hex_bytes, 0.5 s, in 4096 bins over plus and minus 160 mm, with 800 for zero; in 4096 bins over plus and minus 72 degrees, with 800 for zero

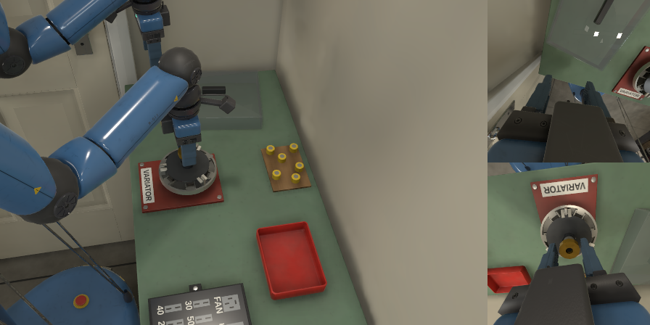R -95 801 703, 0 100 0, -28 0 96, 43. L -191 746 961, 0 100 0, 33 0 -94, 60. Base. Camera 908, 3 76 64, 100 -3 0

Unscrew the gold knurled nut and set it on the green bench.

80580880A7FB7FCE878A68008008008008008005C9800800800
